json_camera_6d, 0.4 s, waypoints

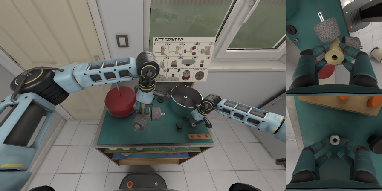R 334 175 643, -1 64 77, -98 13 -13, 22, tips 19 -17 131, 19 21 131, -19 15 130, -19 -13 130. L 12 60 454, 0 68 73, -40 67 -62, 18, tips 19 18 130, 19 -17 130, -19 -16 130, -19 16 130. Base. Camera 1442, 0 -68 -73
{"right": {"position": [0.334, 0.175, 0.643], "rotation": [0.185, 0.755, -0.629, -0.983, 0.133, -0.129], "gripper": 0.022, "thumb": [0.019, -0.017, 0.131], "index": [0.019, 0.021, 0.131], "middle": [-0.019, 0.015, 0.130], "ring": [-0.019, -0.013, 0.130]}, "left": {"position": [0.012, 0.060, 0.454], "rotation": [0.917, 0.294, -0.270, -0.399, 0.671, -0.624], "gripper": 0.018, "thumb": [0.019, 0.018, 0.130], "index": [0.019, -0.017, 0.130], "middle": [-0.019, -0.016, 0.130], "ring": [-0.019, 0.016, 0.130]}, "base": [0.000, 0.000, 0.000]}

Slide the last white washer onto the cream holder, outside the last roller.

{"right": {"position": [0.299, 0.131, 0.583], "rotation": [0.339, 0.800, -0.495, -0.888, 0.098, -0.450], "gripper": 0.007, "thumb": [0.019, -0.015, 0.130], "index": [0.019, 0.016, 0.130], "middle": [-0.019, 0.016, 0.130], "ring": [-0.019, -0.013, 0.130]}, "left": {"position": [0.011, 0.057, 0.448], "rotation": [0.922, 0.286, -0.262, -0.388, 0.672, -0.631], "gripper": 0.003, "thumb": [0.017, -0.007, 0.117], "index": [0.027, 0.022, 0.104], "middle": [-0.010, 0.021, 0.105], "ring": [-0.010, -0.021, 0.105]}, "base": [0.000, 0.000, 0.000]}
